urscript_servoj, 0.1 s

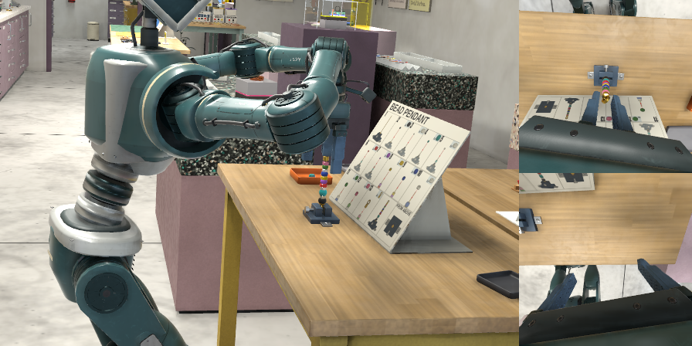R joints 116 78 -89 132 -68 106 -123, 297 -301 1054, 0 -1 -100, 0 -100 1, 110. L joints 100 5 -87 80 -81 96 53, 447 -51 1019, 0 0 -100, 40 92 0, 22. Torso joints 363. Base. Camera -439 -1637 1383, 40 89 -23, 92 -40 6
servoj([2.0191, 1.3655, -1.5542, 2.2993, -1.1897, 1.8513, -2.1542]) # right
rq_move(0) # right
servoj([1.7434, 0.0786, -1.5103, 1.3912, -1.4105, 1.6716, 0.9163]) # left
rq_move(205) # left
set_torso([0.363])
set_base([0.000, 0.000, 0.0000])

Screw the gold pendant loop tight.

servoj([2.0206, 1.3644, -1.5529, 2.2980, -1.1876, 1.8531, -2.1537]) # right
servoj([1.7773, 0.0810, -1.5519, 1.3927, -1.3720, 1.6384, 1.4169]) # left
set_torso([0.362])
set_base([0.000, 0.000, -0.0001])
